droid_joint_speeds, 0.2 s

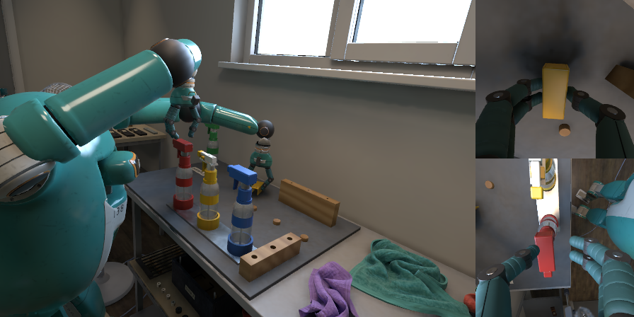R joints 137 6 -78 65 -56 92 59, 302 213 291, -2 -2 -100, -87 -49 2, 42, tips 0 -30 146, 12 28 147, -12 29 146. L joints 92 52 -86 53 -79 80 -14, 608 318 59, -1 1 -100, 83 -56 -1, 25, tips 0 21 145, 12 -21 146, -12 -21 146. Torso joints 474. Base. Camera 292 -700 510, 20 93 -31, 98 -19 8

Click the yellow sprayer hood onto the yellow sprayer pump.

[-0.15, 0.80, 0.04, 1.17, 0.02, -0.15, 0.33, 0.67, 0.000, 0.000, 0.000, 0.000, 0.000, 0.000, 0.000, 0.000, 0.000, 0.23, 0.50, 0.09, 1.13, -0.04, 0.18, -0.46, 0.92, 0.000, 0.000, 0.000, 0.000, 0.000, 0.000, 0.000, 0.000, 0.000, 0.000, 0.000, 0.000, 0.00]
